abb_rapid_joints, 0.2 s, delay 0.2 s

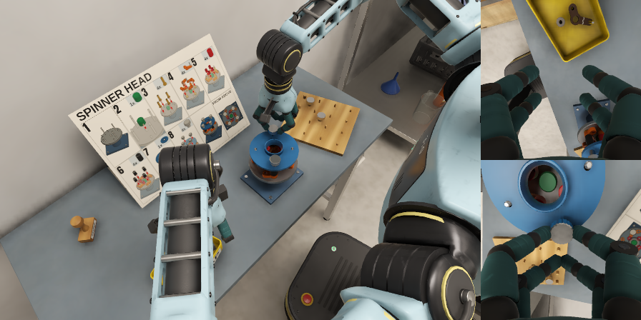R joints 115 21 -110 103 108 -79 64, 422 -45 162, 2 -7 -100, 98 20 0, 18, tips 18 -16 130, 19 18 131, -19 6 127, -19 -6 127. L joints 128 72 -122 125 -79 87 25, 385 275 175, 0 0 -100, 91 -42 0, 46, tips 19 31 131, 19 -31 131, -19 -32 131, -19 31 131. Torso joints 663. Base. Camera 184 406 739, 36 -44 -82, -82 -57 -5
T_ROB_R: MoveAbsJ [114.5,21.0,-110.4,103.2,108.3,-78.7,64.2], vmax, fine, tool0;
T_ROB_R: g_MoveTo 18.5;
T_ROB_R: Set_thumb [18.4,-16.2,130.5];
T_ROB_R: Set_index [18.6,18.5,130.8];
T_ROB_R: Set_middle [-18.6,5.7,126.8];
T_ROB_R: Set_ring [-18.6,-5.6,126.7];
T_ROB_L: MoveAbsJ [128.1,71.7,-122.4,125.1,-78.6,86.8,25.1], vmax, fine, tool0;
T_ROB_L: g_MoveTo 46.0;
T_ROB_L: Set_thumb [19.1,30.8,130.8];
T_ROB_L: Set_index [18.6,-31.5,131.1];
T_ROB_L: Set_middle [-18.6,-31.6,131.2];
T_ROB_L: Set_ring [-18.6,31.5,131.3];
Set_torso [663.1];
Set_base [0.0,0.0,0.0];

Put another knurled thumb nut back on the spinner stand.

T_ROB_R: MoveAbsJ [118.9,18.7,-115.2,102.7,117.8,-74.4,129.1], vmax, fine, tool0;
T_ROB_R: g_MoveTo 3.7;
T_ROB_R: Set_thumb [18.7,-2.1,125.2];
T_ROB_R: Set_index [18.6,-5.2,120.1];
T_ROB_R: Set_middle [-18.6,-4.4,121.7];
T_ROB_R: Set_ring [-18.6,4.6,121.7];
T_ROB_L: MoveAbsJ [127.9,71.7,-122.5,125.0,-78.7,86.6,25.0], vmax, fine, tool0;
T_ROB_L: g_MoveTo 45.7;
T_ROB_L: Set_thumb [19.1,30.6,130.4];
T_ROB_L: Set_index [18.6,-31.6,131.1];
T_ROB_L: Set_middle [-18.6,-31.9,130.7];
T_ROB_L: Set_ring [-18.6,32.0,131.4];
Set_torso [664.1];
Set_base [0.0,0.1,0.0];
